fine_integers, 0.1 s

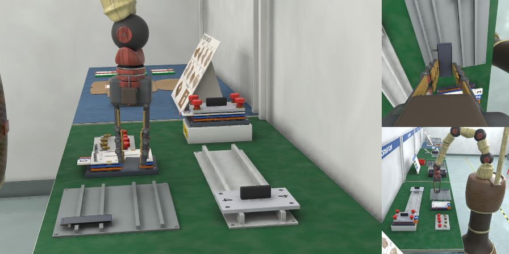R 503 -150 895, -3 3 -100, -99 14 3, 37. Base. Camera 469 -1563 1277, 12 97 -22, 99 -12 -2
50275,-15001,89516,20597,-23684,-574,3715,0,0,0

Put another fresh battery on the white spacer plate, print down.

49323,-9270,89558,25066,-19045,-869,2948,8,4,2
